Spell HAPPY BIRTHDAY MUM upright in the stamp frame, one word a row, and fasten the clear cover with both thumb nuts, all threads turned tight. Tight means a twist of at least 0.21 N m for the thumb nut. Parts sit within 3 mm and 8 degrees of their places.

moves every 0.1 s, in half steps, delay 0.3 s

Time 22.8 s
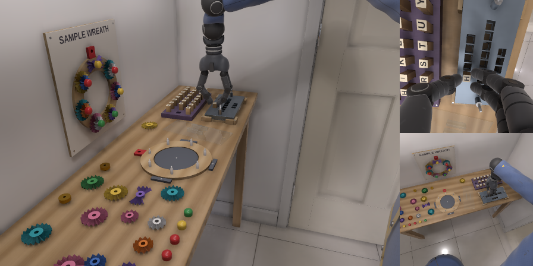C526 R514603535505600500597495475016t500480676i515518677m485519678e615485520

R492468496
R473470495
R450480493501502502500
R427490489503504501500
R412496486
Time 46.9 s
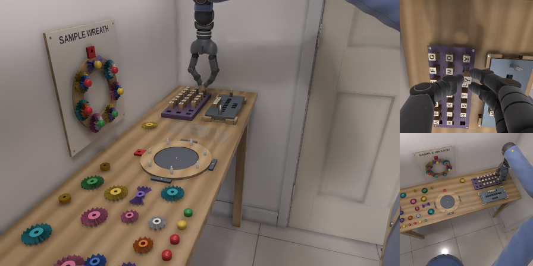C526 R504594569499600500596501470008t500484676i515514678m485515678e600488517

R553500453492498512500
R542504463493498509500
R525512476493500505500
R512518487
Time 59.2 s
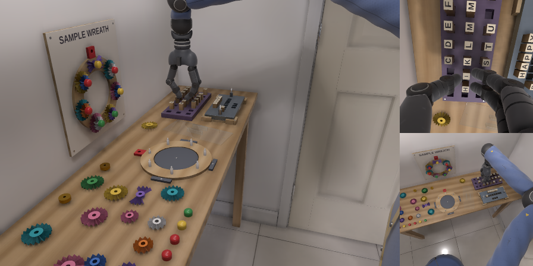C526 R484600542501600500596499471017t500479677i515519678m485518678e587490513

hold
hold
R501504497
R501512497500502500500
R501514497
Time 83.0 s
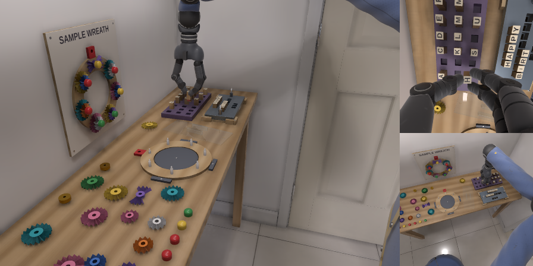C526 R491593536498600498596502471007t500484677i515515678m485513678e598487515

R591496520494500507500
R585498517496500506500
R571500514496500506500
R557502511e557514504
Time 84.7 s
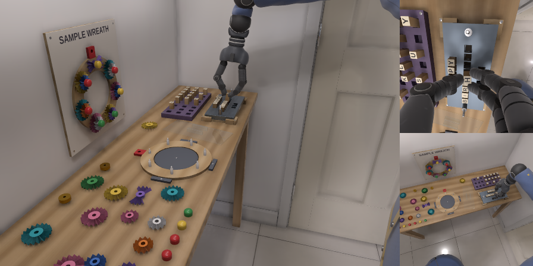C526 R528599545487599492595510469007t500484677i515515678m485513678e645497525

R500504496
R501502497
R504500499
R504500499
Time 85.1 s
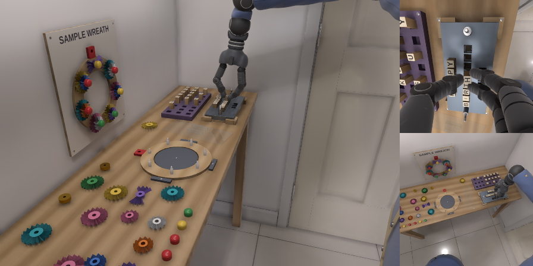C526 R528601545488599495594510467007t500484677i515515678m485513678e645498526

R499498496505500492500
R493500494511500483500
R488498492514500480500
R490498491512500481500t500504499i500495499m500497499
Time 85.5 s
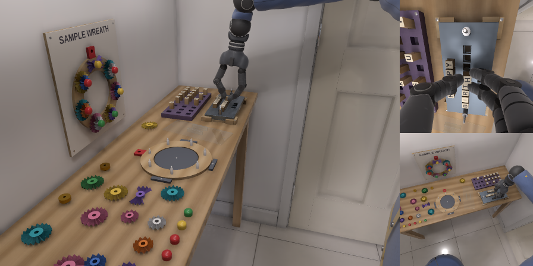C526 R528602545488599495594510467007t500484677i515515678m485513678e645498526

R493498492508500486500t500501500i500498500m500499500
Rt500499500i500501500m500501500
R502498499501500502500t500498500i500502500m500502500
R501498497t500497500i500504500m500504500
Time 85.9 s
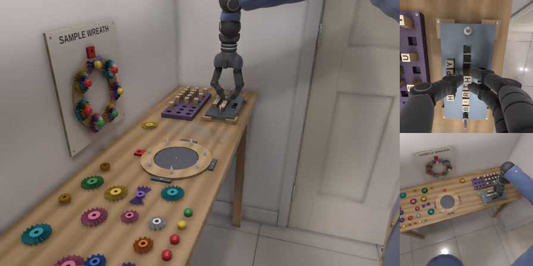C526 R526602544502600504595499467008t500484677i515516679m485514678e632493524

R500498496500500500500t500497499i500503499
Rm500503500
Rt500498500
hold
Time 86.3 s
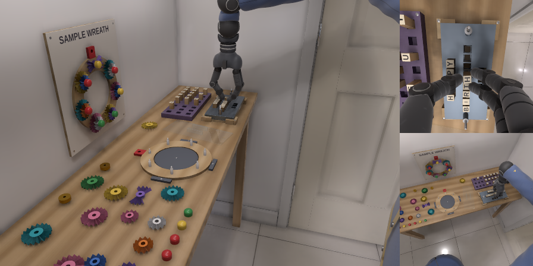C526 R526602544502600504595499467013t500482677i515518679m485516678e631493524

Rt500498501
R501496497502500499500t500498501
hold
R499496498t500498501
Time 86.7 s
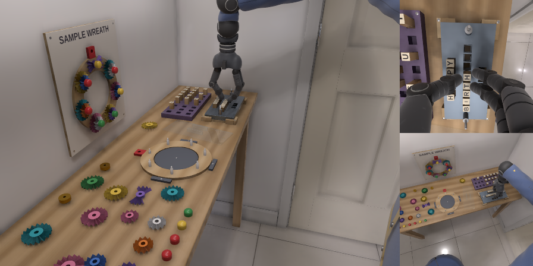C526 R526602544502600504595499467016t500481676i515520678m485518678e630493524

hold
hold
hold
hold
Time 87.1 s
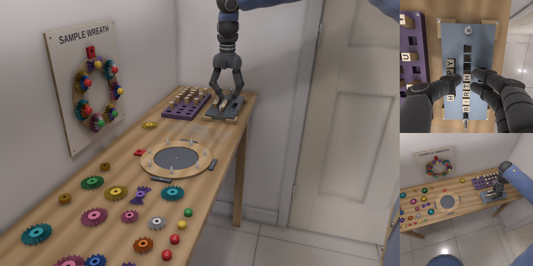C526 R526602544503600505595499467016t500480677i515520678m485518678e630492524

hold
R497482499
R488470502
R466472511m500501500
R439484520499498498500t500501499
R418494526497498499500i500499500
R409498530498498501500e398504483
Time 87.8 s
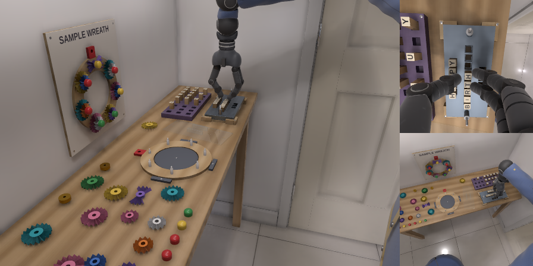C526 R525599544503600505595499467018t500479677i515520678m485518678e629491523

R407496532499498503500e398506478
R407496532e395512475
R411496531501498502500e393520471
R415498529499498503500e394524467
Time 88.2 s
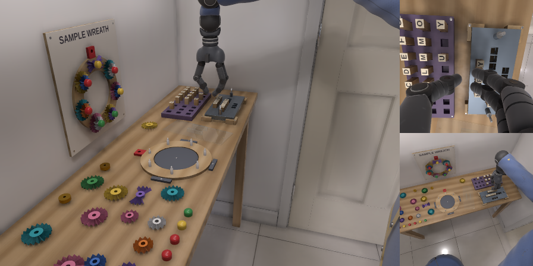C526 R508598550503600503595498469017t500480676i515519678m485519678e610490520

R427500527
R444504521501498502500
R467510510
R488512502
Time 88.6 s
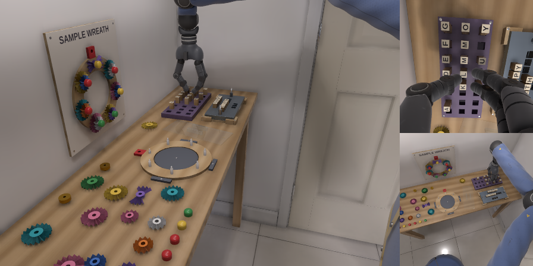C526 R488598557502600500595498470017t500480676i515519678m485519678e586493513

R500506500
hold
hold
hold
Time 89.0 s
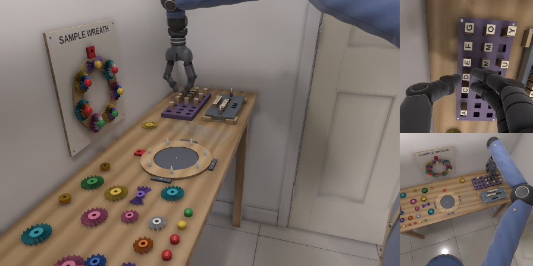C526 R479600560502600500596498471017t500480676i515519678m485519678e575497509

hold
hold
R502498499
hold
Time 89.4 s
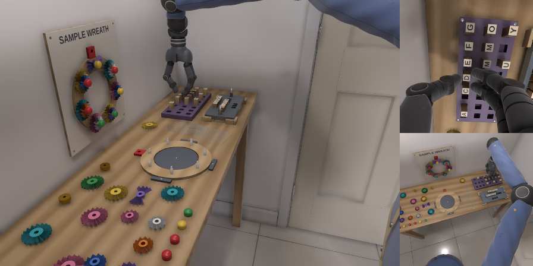C526 R479601560501600500596499471017t500480676i515519678m485519678e575497509

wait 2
R500502496
R500508496
R500512496
R501510497t500503500i500496500m500496500
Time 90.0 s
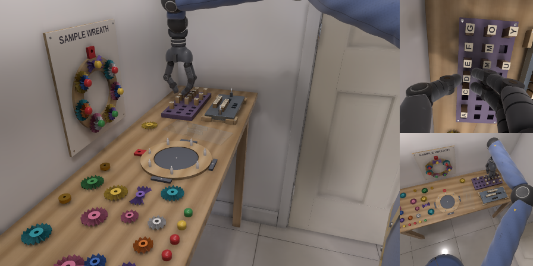C526 R479601561501600500596499471017t500480676i515519678m485519678e576497509

R501506497t500504500i500495500m500495500
Ri500495500m500495500
R500498496t500499500i500495500m500499500
Ri500495500
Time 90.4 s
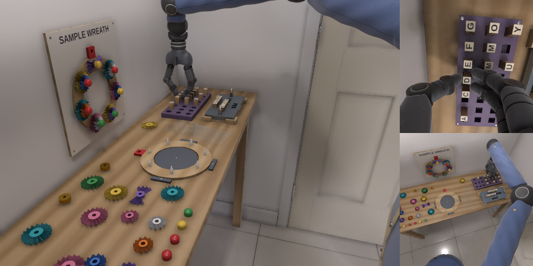C526 R479604561502600500596499471015t500480676i515518678m485519678e575498510

R501496497i500495500m500500499
R501492497i500495500
R501476497t500502499i500499499m500498499
R501460497t500505499i500498499m500495499
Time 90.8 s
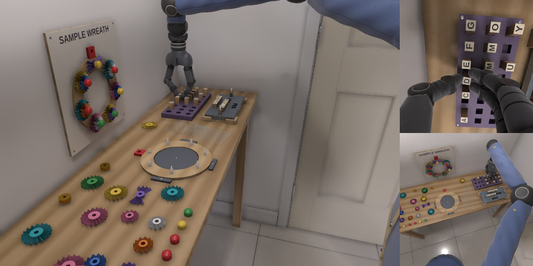C526 R479605560501600500596499471010t500481676i515512678m485516678e575499510

R505448496501500502500t500506498i500498498m500494499
R516448492
R545462488499500503500i500498499
R570480482496500506500m500494498
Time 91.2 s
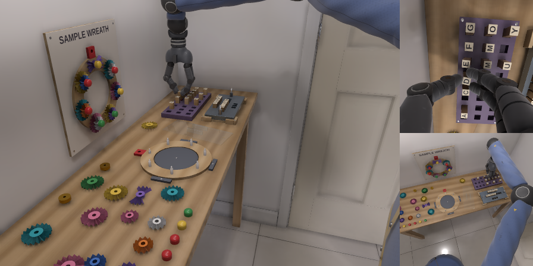C526 R479600561501600500596499471008t500482676i515509677m485515678e576497509

R589494480494500507500
R596496477494500507500e621500538
R600498476494500507500e626504534
R597496475492500507500e624514529
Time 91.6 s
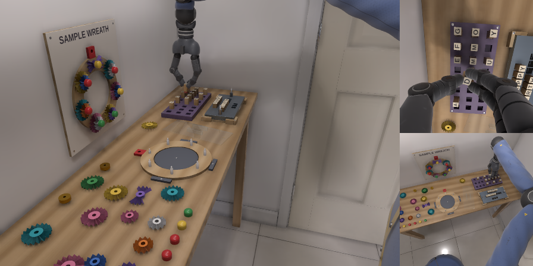C526 R488593559498600500596501471005t500483676i515507676m485515678e590491514

R598496476492500507500e620520524
R592498479494500507500e611520517
R578498482495500504500e591522511
R562502483495500504500e569524508
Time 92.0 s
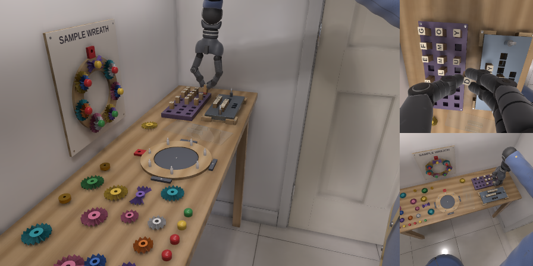C526 R509592554493600496595506471005t500483676i515507676m485515678e620491522

R538510488
R523518494
R509520497497498499500
R503516497
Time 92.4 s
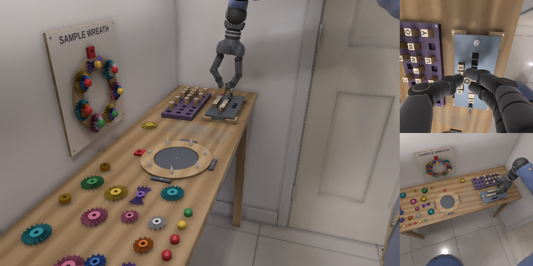C526 R526593551488599493595510470005t500483676i515507676m485515678e642495525

R501508497
hold
hold
hold
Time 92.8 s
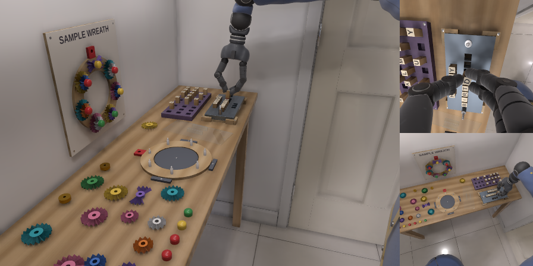C526 R530598550488599491595509471005t500483676i515507676m485515678e645498526

hold
R499496498
R499496496
R499496496
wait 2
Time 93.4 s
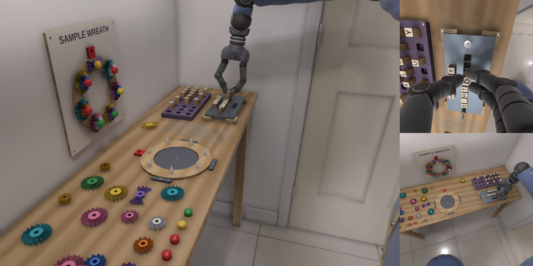C526 R530598550488599491595509471005t500483676i515507676m485515678e645498526

R501496497501498502500
R501496497502494499500
R501496497502492499500
R499496498500492500500
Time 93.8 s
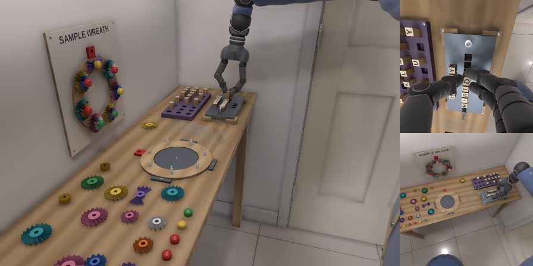C526 R529598550488599491595509471005t500483676i515507676m485515678e645498526

R499498498500492500500
R499498496501492497500
R499496496501492497500
R499494498502490499500
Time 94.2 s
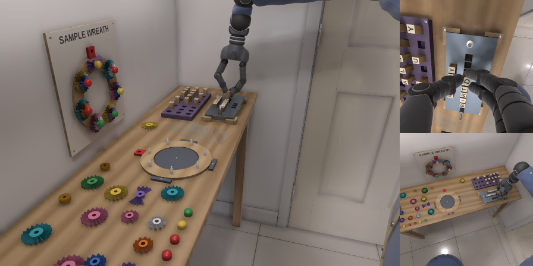C526 R529598550488599491597509477005t500483676i515507676m485515678e644498526

R501496497500490500500t500503499m500493497
R501496497500492500500
R501496497502492499500
R501496497501492497500
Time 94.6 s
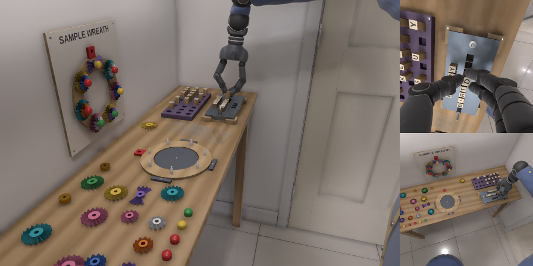C526 R529598550490599491598508484005t500483676i515507676m485515678e642497526

R501496497499492498500
R501496497500492500500
R501496497502492499500
R499498498501492497500
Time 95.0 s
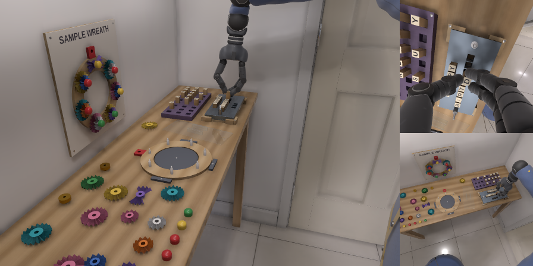C526 R529598550492599491599507490005t500483676i515506676m485514678e641496525

R499498498499494498500
R501500497500496500500
hold
hold
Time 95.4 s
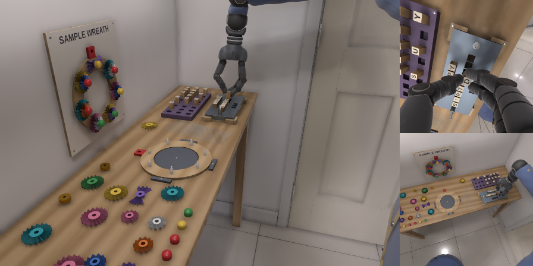C526 R529598550493599490600506496005t500483676i515506676m485514678e639496525

R499496496
hold
hold
R501502497500498500500
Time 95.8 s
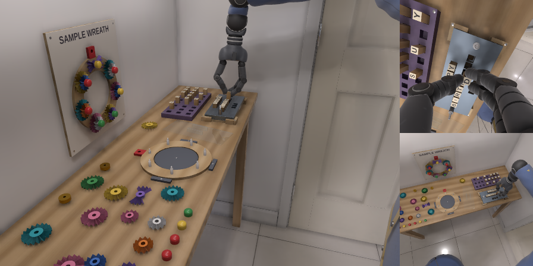C526 R529598550493599490600507497005t500483676i515506676m485514678e639496525

R501506497
R499508498e494502500
R499506496
R498504494
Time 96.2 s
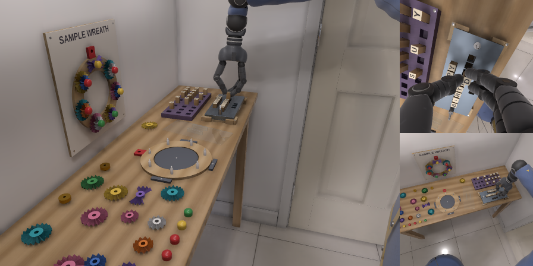C526 R529599550493599490600507498005t500483676i515506676m485514678e639496525

R499504496
R502502499
R504500500
R503500497503500497500
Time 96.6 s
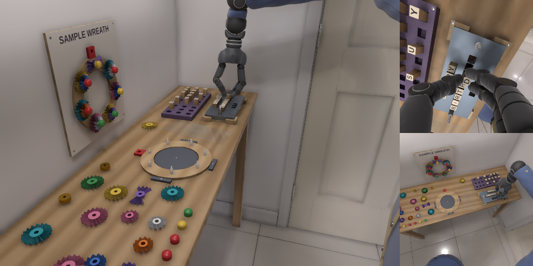C526 R529601550493599490600506498005t500483676i515506676m485514678e638496525

R497498492508500488500
R490498491512500481500t500502500i500501501m500494498
R488498492513500478500t500501500i500502501m500496499
R493498492511500483500t500501500i500501500m500498499
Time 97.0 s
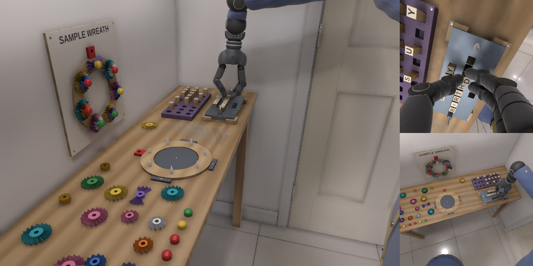C526 R529602550495600492600505498005t500483676i515506676m485514678e638496525

R498496494505500492500t500501499i500499499m500500499
Rt500499500i500500499m500501500
Rt500498500i500502500m500503500
Rt500497500i500503500
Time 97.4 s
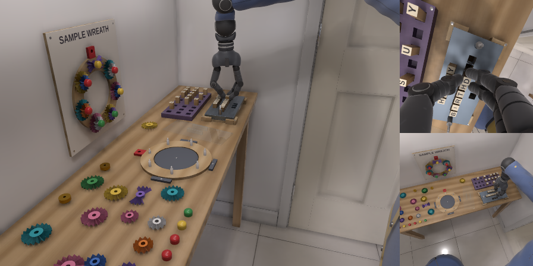C526 R528602549508600500600492498006t500482676i515507677m485515678e625492523

hold
hold
Ri500501500
Rt500497500
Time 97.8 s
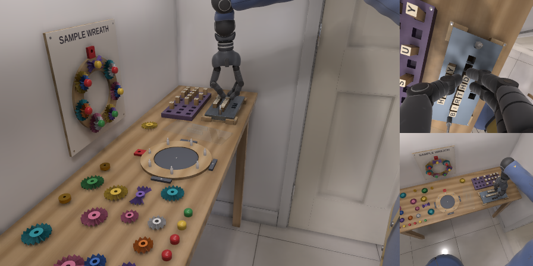C526 R528602549509600500600491498010t500481676i515509676m485517678e624491523

hold
hold
hold
hold
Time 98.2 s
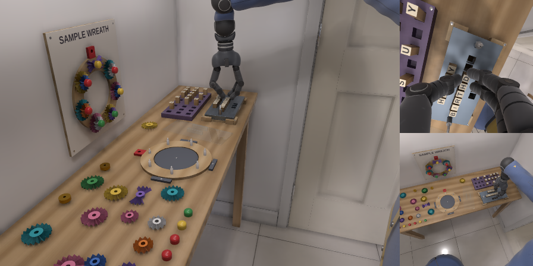C526 R528602549509600500600491498011t500480675i515510676m485518678e624491523

R497484497e488480492
R490470495500502500500t500497501e482464485
R466470489503506501500t500499501i500503500m500501500e463474486
R445484484501508502500t500502501i500507501
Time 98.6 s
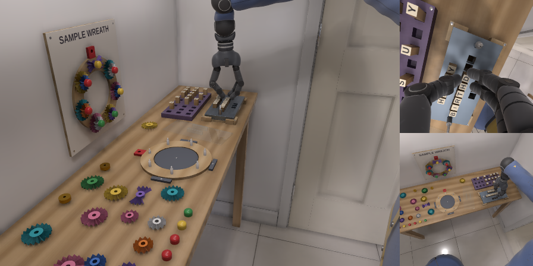C526 R528602549509600500600491498012t500479675i515510676m485518678e624491523

R425492481501510502500i500507501
R411496480501512504500i500506501
R406496477502514506500i500503501
R406496477502514506500i500502501
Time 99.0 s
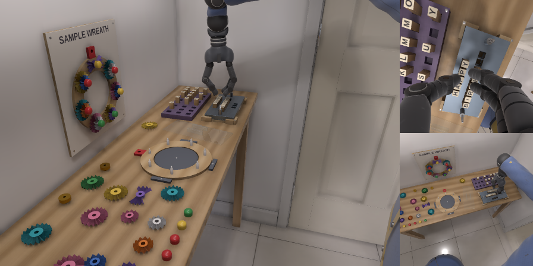C526 R519598547508600500599492493015t500478676i515514677m485518678e617485520

R408496476502512506500
R408496476502512506500e419512477
R409496478502512506500e417512473
R416496480501512504500
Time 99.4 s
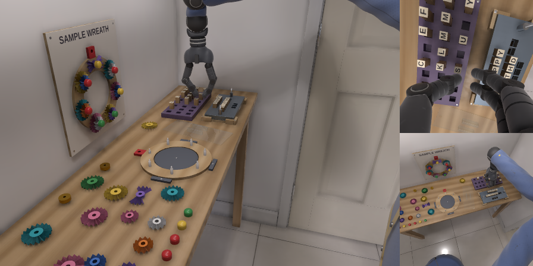C526 R498598542505600500598495483016t500480677i515519678m485519678e600487516

R429502481501510504500
R448504485501508504500
R469510490
R487510494501502502500
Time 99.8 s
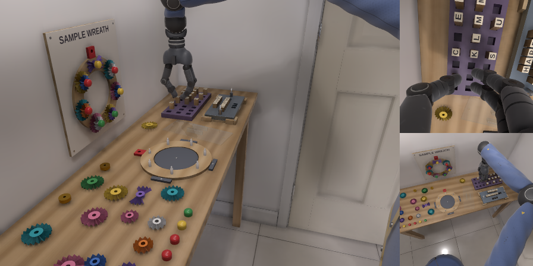C526 R478598538502600500597498474016t500480677i515519678m485519678e583489510

R497506497
hold
hold
hold
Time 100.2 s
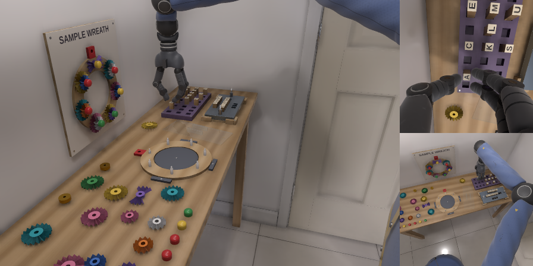C526 R472601537501600500596499471016t500480677i515519678m485519678e576492508

R501504497
R501512497
R501514497
R501510497t500504500i500496500m500496500
R501504497t500505500i500495500m500495500
